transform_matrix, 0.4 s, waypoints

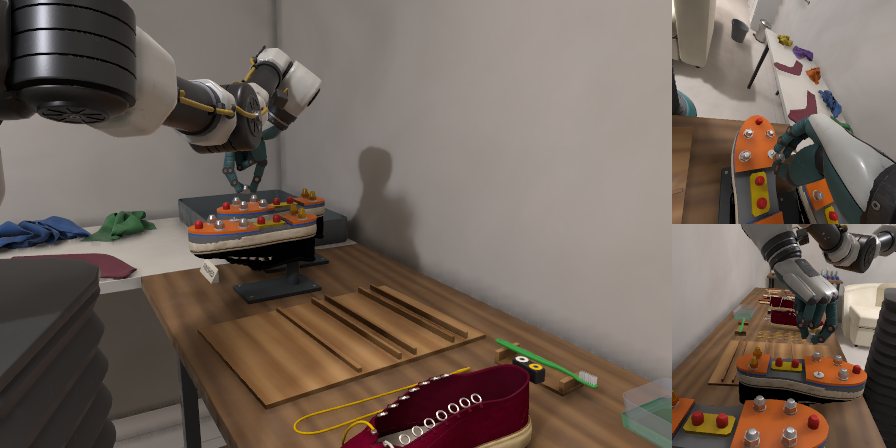R 620 -285 230, -4 3 -100, 19 98 2, 11, tips 16 33 125, 25 59 126, 6 58 124, -10 43 56, -22 42 51. Base. Camera -496 -360 418, 97 -9 -24, -10 -100 -1
matrix: -0.981 0.190 -0.039 0.620 0.189 0.982 0.028 -0.285 0.044 0.020 -0.999 0.230; gripper: 0.011; thumb: 0.016 0.033 0.125; index: 0.025 0.059 0.126; middle: 0.006 0.058 0.124; ring: -0.010 0.043 0.056; little: -0.022 0.042 0.051
base: 0.000 0.000 0.000

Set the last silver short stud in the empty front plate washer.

matrix: -0.985 0.173 0.006 0.635 0.173 0.985 0.002 -0.258 -0.005 0.003 -1.000 0.202; gripper: 0.000; thumb: 0.018 0.042 0.122; index: 0.023 0.051 0.123; middle: 0.006 0.056 0.124; ring: -0.010 0.044 0.055; little: -0.021 0.041 0.051
